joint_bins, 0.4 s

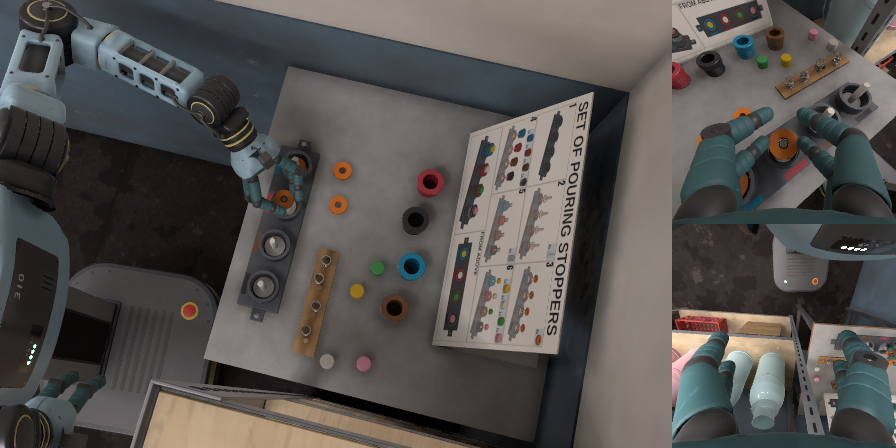R joints 106 42 -54 132 -46 113 -167, 234 -133 348, 0 0 -100, 0 100 0, 112, tips 19 -66 131, 19 66 131, -19 66 131, -19 -66 131. L joints -43 56 29 129 -97 46 -120, 420 290 87, 59 -49 -64, -64 -77 0, 23, tips 19 20 130, 19 -18 130, -19 -24 131, -19 23 131. Torso joints 687. Base. Camera 573 -37 1295, -5 24 -97, 99 16 -1

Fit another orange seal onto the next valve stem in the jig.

128 128 128 128 128 128 128 255 128 128 128 128 128 128 128 128 128 128 128 128 130 127 115 121 126 119 120 53 128 128 128 128 128 128 128 128 128 128 128 128 128 128 128 128
